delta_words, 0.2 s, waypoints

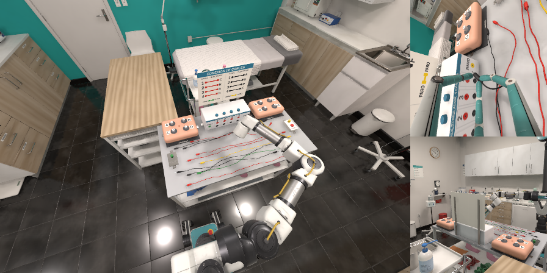R 301 846 674, 31 64 70, -26 77 -59, 15, tips 0 -23 200, 8 5 200, -7 6 201. Base. Camera 971, 0 84 55, 100 0 0

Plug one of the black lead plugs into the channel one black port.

R left 57 up 1 near 10 ccw 13 close 15t500500500i495501499m506498498 B500500500
